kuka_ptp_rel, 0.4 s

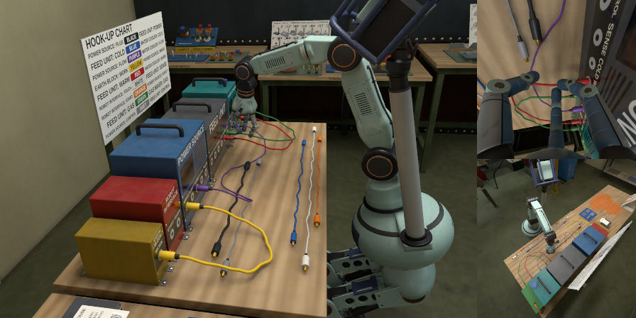R joints 15 3 93 -4 62 23, 468 -143 130, 12 -15 -98, 80 -58 18, 23, tips 0 -39 147, 8 5 147, -8 5 147. Torso joints 82. Base. Camera 200 1225 719, 19 -87 -46, -98 -18 -5

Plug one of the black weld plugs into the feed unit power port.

PTP_REL {A1 -8.66, A2 -0.58, A3 3.99, A4 -10.74, A5 -1.10, A6 -1.59}
GRIP(23.5)
